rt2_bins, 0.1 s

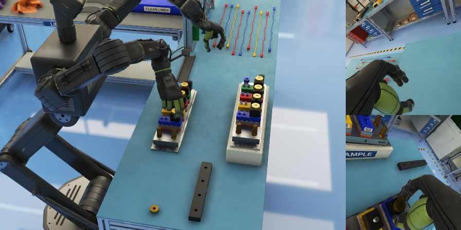R 426 -88 111, -2 0 -100, 58 -81 -1, 38, tips 15 20 124, 24 73 125, 7 74 126, -10 40 66, -21 39 60. L 509 338 132, 0 1 -100, -79 -62 -1, 36, tips 15 -21 124, 24 -72 125, 7 -72 125, -10 -40 66, -22 -40 59. Base. Camera 722 -1368 1122, -18 77 -62, 98 21 -3

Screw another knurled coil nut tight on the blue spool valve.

0 128 128 128 128 127 165 153 128 128 128 128 128 128 128 128 128 128 128 128 128 128 128 128 128 128 128 128 128 160 128 128 128 128 128 128 128 128 128 128 128 128 128 128 128 128 128 128
